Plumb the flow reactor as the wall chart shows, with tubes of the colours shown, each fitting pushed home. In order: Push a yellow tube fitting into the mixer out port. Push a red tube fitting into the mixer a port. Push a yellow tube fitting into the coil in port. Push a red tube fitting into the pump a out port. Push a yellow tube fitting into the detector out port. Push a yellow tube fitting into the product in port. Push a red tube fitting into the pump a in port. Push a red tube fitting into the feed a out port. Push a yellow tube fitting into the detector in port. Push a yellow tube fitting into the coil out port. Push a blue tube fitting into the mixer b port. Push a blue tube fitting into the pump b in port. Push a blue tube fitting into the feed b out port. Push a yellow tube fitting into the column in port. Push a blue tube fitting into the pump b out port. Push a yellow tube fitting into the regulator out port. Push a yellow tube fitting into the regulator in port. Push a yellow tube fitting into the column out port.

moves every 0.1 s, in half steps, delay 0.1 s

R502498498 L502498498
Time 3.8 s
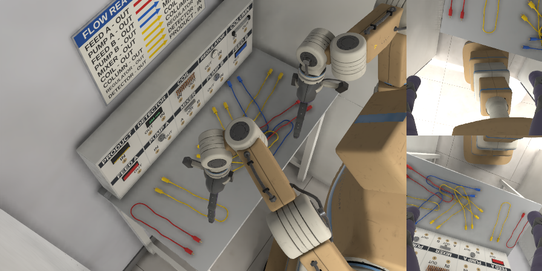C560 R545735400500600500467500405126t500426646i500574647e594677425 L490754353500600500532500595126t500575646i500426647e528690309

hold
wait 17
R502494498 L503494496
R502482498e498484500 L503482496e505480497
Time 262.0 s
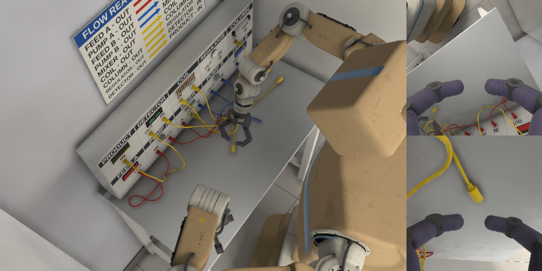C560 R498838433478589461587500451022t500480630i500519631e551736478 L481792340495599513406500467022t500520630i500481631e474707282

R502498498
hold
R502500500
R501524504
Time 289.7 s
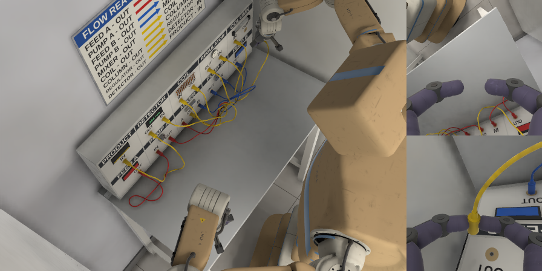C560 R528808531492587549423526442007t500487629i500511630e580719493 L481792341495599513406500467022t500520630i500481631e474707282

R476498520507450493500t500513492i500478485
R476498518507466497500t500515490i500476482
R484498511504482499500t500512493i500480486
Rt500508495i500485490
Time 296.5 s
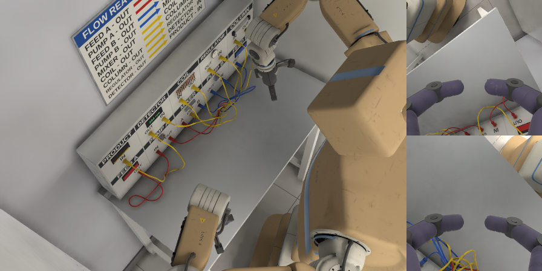C560 R534797460521598501507500400022t500480630i500519631e560701482 L481792341495599513406500467022t500520630i500481631e474707282

done
